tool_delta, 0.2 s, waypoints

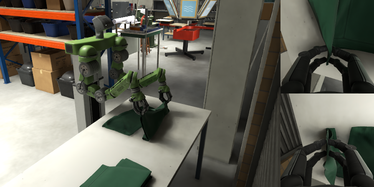R 22 742 1355, 29 94 -16, -82 33 47, 0, tips 19 -9 144, 18 6 142, -18 8 143, -18 -8 144. L 226 835 1707, 24 96 -14, -83 27 48, 0, tips 19 9 144, 18 -6 143, -18 -8 143, -18 7 143. Base. Camera 1702, 0 41 91, 100 -1 0

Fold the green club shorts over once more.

R500502498t500523486i500470481m500467478r500533478 L500501498500500500500t500477486i500531479m500533479r500467478 B446500500
